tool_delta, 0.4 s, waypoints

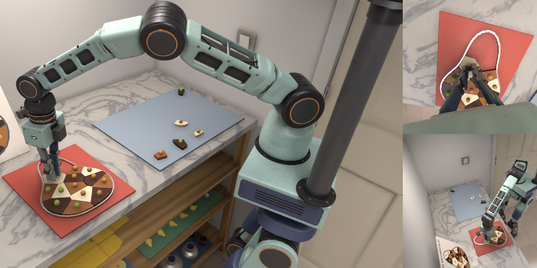R -360 678 739, -1 100 0, 22 0 98, 12. Base. Camera 719, 5 56 82, 100 -10 0

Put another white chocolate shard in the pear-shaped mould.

R500500500500500500515
